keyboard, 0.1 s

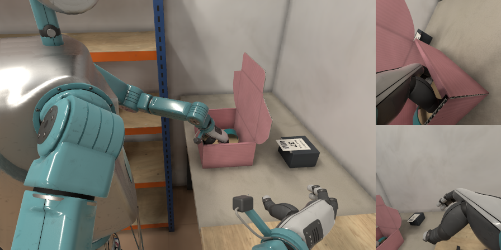R 198 364 327, 5 44 89, 98 -21 5, 72, tips 15 3 124, 21 90 126, 4 91 125. L 111 624 817, -14 95 29, -99 -12 -11, 41, tips 16 -18 124, 21 -76 125, 4 -72 125. Base. Camera 664, 0 52 85, 100 0 0

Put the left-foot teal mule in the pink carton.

R> d3 r1 w19 k1 q4 l4 x8 thumb 0 -2 0 index 0 1 0 L> d1 r18 z19 thumb -1 3 0 index 0 -3 0 middle 0 -4 0
